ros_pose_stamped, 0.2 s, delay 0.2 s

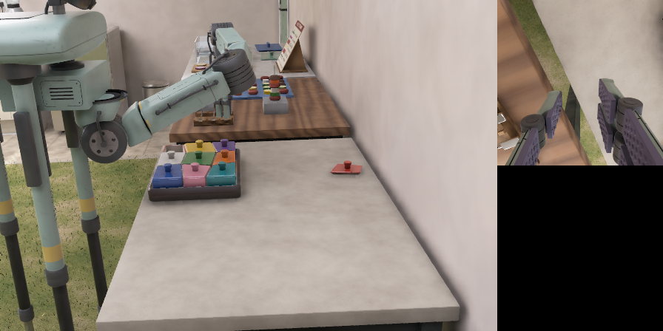R 493 453 939, 0 0 -100, -34 -94 0, 36. Base. Camera 639 -1327 1409, -4 94 -35, 100 3 -4
pose: {position: {x: 0.4927, y: 0.4526, z: 0.9392}, orientation: {x: -0.985, y: 0.170, z: 0.000, w: 0.002}}
gripper: {position: 0.0359}
base: {forward: 0.0000, left: 0.0000, turn_left: 0.000}

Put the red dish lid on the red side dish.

pose: {position: {x: 0.5349, y: 0.4213, z: 0.9390}, orientation: {x: -0.970, y: 0.245, z: -0.001, w: 0.001}}
gripper: {position: 0.0439}
base: {forward: 0.0001, left: 0.0002, turn_left: 0.000}
